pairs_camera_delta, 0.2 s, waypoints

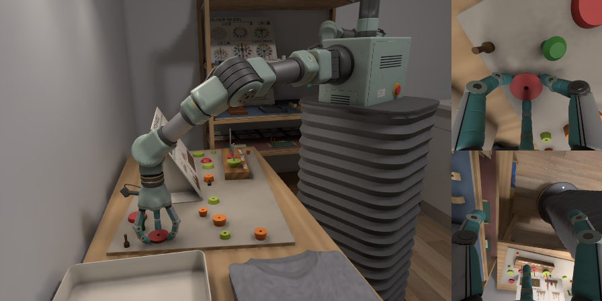R 472 -318 1513, 3 95 31, -19 31 -93, 142, tips 0 -82 147, 71 41 147, -71 41 147. L -186 228 871, 3 95 30, -22 -29 93, 53, tips 0 34 146, 30 -18 147, -30 -17 146. Base. Camera 1306, -3 -95 -30

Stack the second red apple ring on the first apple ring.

R: position x=+0 y=+0 z=+0 rotation rx=+0.0 ry=+0.0 rz=+0.1 | L: position x=+0 y=-1 z=+0 rotation rx=+0.0 ry=-0.1 rz=+0.0 grip=-15 thumb thumb_x=+0 thumb_y=-5 thumb_z=-1 index index_x=-7 index_y=+4 index_z=-2 middle middle_x=+7 middle_y=+4 middle_z=-2 | base forward=+0 left=+0 turn_left=+0.0
